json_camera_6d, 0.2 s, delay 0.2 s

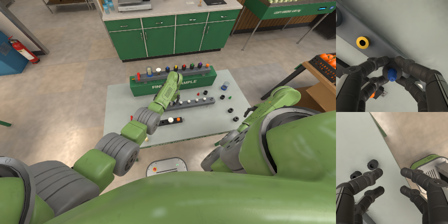R 517 49 718, 0 47 88, -29 84 -45, 29, tips 18 -23 147, 18 22 146, -18 22 147, -18 -22 147. L 38 -68 866, 0 47 88, 66 -66 36, 7, tips 19 12 145, 18 -12 145, -18 -12 145, -18 13 145. Base. Head -10 62. Camera 1629, 0 -47 -88
{"right": {"position": [0.517, 0.049, 0.718], "rotation": [0.956, 0.256, -0.140, -0.292, 0.844, -0.451], "gripper": 0.029, "thumb": [0.018, -0.023, 0.147], "index": [0.018, 0.022, 0.146], "middle": [-0.018, 0.022, 0.147], "ring": [-0.018, -0.022, 0.147]}, "left": {"position": [0.038, -0.068, 0.866], "rotation": [-0.754, -0.578, 0.312, 0.656, -0.665, 0.357], "gripper": 0.007, "thumb": [0.019, 0.012, 0.145], "index": [0.018, -0.012, 0.145], "middle": [-0.018, -0.012, 0.145], "ring": [-0.018, 0.013, 0.145]}, "base": [0.000, 0.000, 0.000], "head": [-0.179, 1.080]}

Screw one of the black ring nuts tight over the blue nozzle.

{"right": {"position": [0.517, 0.049, 0.717], "rotation": [0.956, 0.256, -0.139, -0.292, 0.844, -0.450], "gripper": 0.029, "thumb": [0.018, -0.023, 0.147], "index": [0.018, 0.023, 0.146], "middle": [-0.018, 0.023, 0.147], "ring": [-0.018, -0.023, 0.147]}, "left": {"position": [0.038, -0.069, 0.864], "rotation": [-0.558, -0.730, 0.394, 0.830, -0.490, 0.267], "gripper": 0.000, "thumb": [0.018, 0.003, 0.141], "index": [0.018, 0.005, 0.137], "middle": [-0.018, 0.002, 0.138], "ring": [-0.018, -0.004, 0.137]}, "base": [0.000, 0.000, 0.000], "head": [-0.181, 1.078]}
